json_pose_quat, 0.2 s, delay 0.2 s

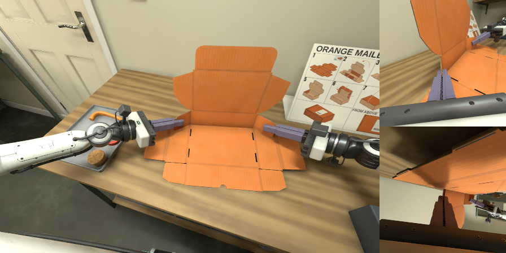R 551 -209 876, 49 82 -30, -85 53 5, 2. L 531 107 875, 59 -75 -29, -77 -63 6, 2. Base. Head 9 49. Camera 148 12 1297, 65 10 -75, 15 -99 0
{"right": {"position": [0.551, -0.209, 0.876], "rotation": [0.507, -0.377, 0.713, 0.305], "gripper": 0.002}, "left": {"position": [0.531, 0.107, 0.875], "rotation": [0.277, 0.734, -0.329, 0.526], "gripper": 0.002}, "base": [0.000, 0.000, 0.000], "head": [0.149, 0.851]}

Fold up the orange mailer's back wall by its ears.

{"right": {"position": [0.553, -0.204, 0.870], "rotation": [0.512, -0.330, 0.742, 0.282], "gripper": 0.001}, "left": {"position": [0.533, 0.102, 0.870], "rotation": [0.254, 0.758, -0.285, 0.529], "gripper": 0.000}, "head": [0.148, 0.850]}
